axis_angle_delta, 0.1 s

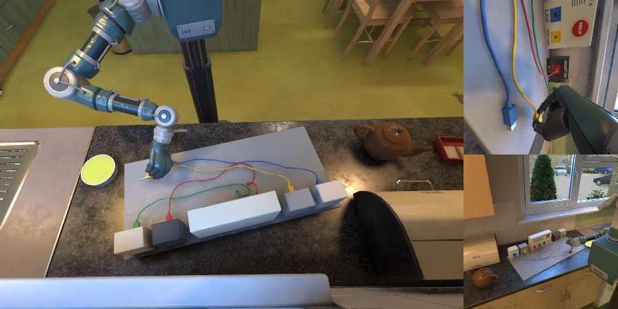R 518 -251 51, 13 -70 -71, 98 19 -1, 4, tips 15 32 124, 16 58 125, 6 44 70, -10 40 62, -21 39 56. Base. Camera 875 -23 769, -45 8 -89, 23 97 -3

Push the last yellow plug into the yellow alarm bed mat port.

position: 1.2 2.1 2.2; rotation: 0.00 -0.04 1.00 11.5; gripper: 0.0; thumb: 0.1 1.5 -0.4; index: 0.2 -1.2 -0.5; middle: 0.0 0.0 -0.3; ring: 0.0 0.0 -0.3; little: 0.1 0.1 -0.2
base: 0.0 0.0 0.0
